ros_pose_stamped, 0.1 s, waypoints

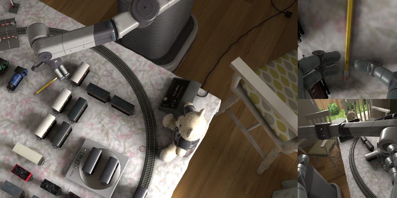R 529 -253 358, 12 94 -32, 95 -20 -23, 126, tips 0 -75 146, 12 74 147, -12 74 147. L 713 -77 9, 6 20 -98, -26 -94 -21, 20, tips 0 19 130, 12 -18 130, -12 -18 130. Camera 1125 483 1336, -35 -14 -92, -50 86 6
right_pose: {position: {x: 0.5294, y: -0.2532, z: 0.3577}, orientation: {x: -0.668, y: -0.459, z: -0.389, w: 0.437}}
right_gripper: {position: 0.1261}
right_thumb: {thumb_x: 0.0000, thumb_y: -0.0749, thumb_z: 0.1456}
right_index: {index_x: 0.0115, index_y: 0.0736, index_z: 0.1467}
right_middle: {middle_x: -0.0115, middle_y: 0.0736, middle_z: 0.1467}
left_pose: {position: {x: 0.7134, y: -0.0770, z: 0.0091}, orientation: {x: -0.985, y: 0.135, z: -0.015, w: 0.105}}
left_gripper: {position: 0.0195}
left_thumb: {thumb_x: 0.0000, thumb_y: 0.0189, thumb_z: 0.1297}
left_index: {index_x: 0.0115, index_y: -0.0177, index_z: 0.1305}
left_middle: {middle_x: -0.0115, middle_y: -0.0177, middle_z: 0.1305}

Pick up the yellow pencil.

right_pose: {position: {x: 0.5297, y: -0.2531, z: 0.3567}, orientation: {x: -0.669, y: -0.460, z: -0.388, w: 0.437}}
left_pose: {position: {x: 0.7142, y: -0.0764, z: 0.0057}, orientation: {x: -0.985, y: 0.135, z: -0.015, w: 0.104}}
left_gripper: {position: 0.0199}
left_thumb: {thumb_x: 0.0000, thumb_y: 0.0189, thumb_z: 0.1298}
left_index: {index_x: 0.0115, index_y: -0.0178, index_z: 0.1304}
left_middle: {middle_x: -0.0115, middle_y: -0.0178, middle_z: 0.1304}
